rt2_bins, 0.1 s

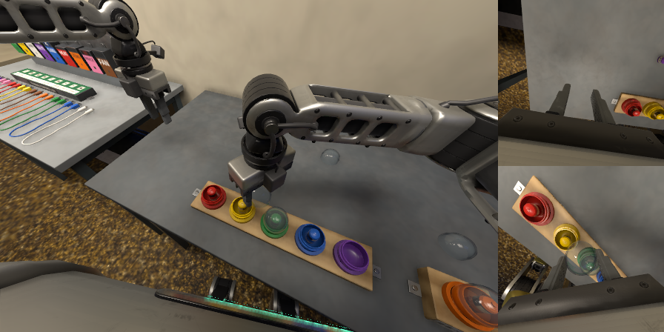R 302 24 108, 0 0 -100, 71 -70 0, 53. L 470 330 157, 0 0 -100, -30 -95 0, 40. Base. Head 10 51. Camera 115 13 430, 62 11 -77, 18 -98 0

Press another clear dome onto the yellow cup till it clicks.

0 125 133 123 128 128 128 139 128 128 128 128 128 128 163 128 128 128 128 128
